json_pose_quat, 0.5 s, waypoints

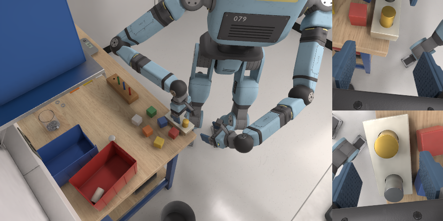R 432 -288 95, 16 20 -97, 77 -64 -1, 77. L 539 -169 135, -56 -63 -53, -75 66 0, 77. Camera 1064 -381 1057, -56 1 -83, -4 100 4
{"right": {"position": [0.432, -0.288, 0.095], "rotation": [0.059, -0.898, -0.420, -0.114], "gripper": 0.077}, "left": {"position": [0.539, -0.169, 0.135], "rotation": [0.443, 0.360, -0.797, 0.198], "gripper": 0.077}}

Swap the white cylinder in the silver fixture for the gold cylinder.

{"right": {"position": [0.430, -0.290, 0.094], "rotation": [0.043, -0.908, -0.406, -0.096]}, "left": {"position": [0.538, -0.169, 0.135], "rotation": [0.442, 0.358, -0.799, 0.197]}}
